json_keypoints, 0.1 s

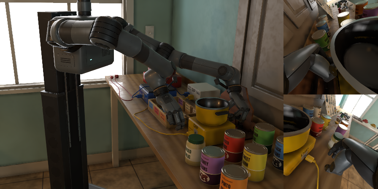R 542 -60 91, 16 17 -97, 73 -69 0, 32, tips 17 23 123, 26 71 124, 6 71 125, -13 40 66. L 738 120 69, -22 -19 -96, -87 49 10, 0, tips 35 -43 85, 22 -35 118, 6 -44 75, -13 -40 67. Base. Camera 892 -1109 574, -42 85 -31, 90 44 1
{"right": {"points": [522.5, -80.3, 207.7, 523.1, -41.8, 91.1, 560.8, -77.6, 91.1], "thumb": [16.5, 22.5, 123.3], "index": [25.7, 70.9, 124.4], "middle": [5.6, 71.2, 124.5], "ring": [-13.1, 40.5, 66.3]}, "left": {"points": [763.7, 143.3, 183.4, 729.2, 125.0, 69.5, 746.6, 115.2, 67.6], "thumb": [34.8, -43.0, 84.7], "index": [22.5, -35.0, 118.3], "middle": [5.6, -43.8, 75.4], "ring": [-13.1, -40.4, 67.0]}, "base": [0.0, 0.0, 0.000]}

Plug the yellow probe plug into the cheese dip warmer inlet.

{"right": {"points": [522.6, -80.4, 207.6, 523.1, -41.8, 91.0, 560.9, -77.7, 91.0], "thumb": [16.6, 22.5, 123.4], "index": [25.8, 70.8, 124.4], "middle": [5.6, 71.1, 124.5], "ring": [-13.3, 40.6, 65.9]}, "left": {"points": [762.3, 142.9, 175.0, 728.0, 124.5, 61.1, 745.4, 114.9, 59.2], "thumb": [29.6, -38.2, 79.8], "index": [23.5, -52.7, 124.7], "middle": [5.6, -43.7, 76.2], "ring": [-13.0, -40.2, 67.6]}}
